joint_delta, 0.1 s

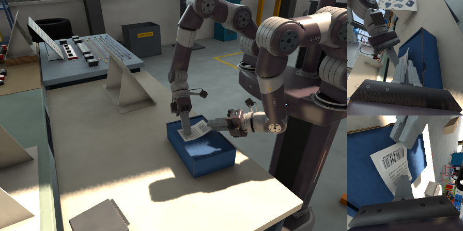R joints 4 45 11 109 -91 -45 110, 471 -60 892, 21 69 -69, 20 66 72, 0. L joints -14 34 48 116 -37 -85 95, 383 -28 908, 57 -76 -32, -41 8 -91, 10. Torso joints 705. Base. Camera 834 581 1404, -37 -77 -52, -89 45 -3

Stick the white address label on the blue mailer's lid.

R499503500498499504503500 L499497503504501497498505 B500500500
